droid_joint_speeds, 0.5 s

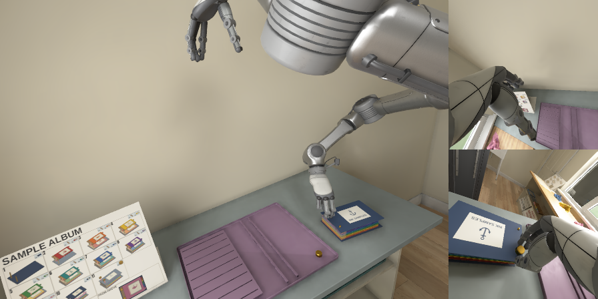R joints 47 56 -75 94 -69 53 96, 462 -151 63, -1 4 -100, -36 93 4, 26, tips 15 30 134, 27 73 136, 6 72 135, -11 45 64. L joints 113 43 -58 79 80 -101 59, 691 73 706, 0 0 -100, -100 0 0, 104, tips 9 10 133, 25 -112 135, 6 -113 135, -11 -113 131. Torso joints 810. Base. Camera 379 609 690, 51 -77 -38, -86 -48 -18

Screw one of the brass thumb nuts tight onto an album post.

[0.33, -0.38, -0.20, -0.39, -0.06, 0.93, -1.13, 0.74, 0.000, 0.000, 0.000, 0.000, -0.003, 0.000, -0.001, -0.004, 0.002, 0.000, -0.004, 0.013, 0.00, 0.00, 0.00, 0.00, 0.00, 0.00, 0.00, 0.00, 0.000, 0.000, 0.000, 0.000, 0.000, 0.000, 0.000, 0.000, 0.000, 0.000, 0.000, 0.000, 0.000, 0.000, 0.000, 0.000]
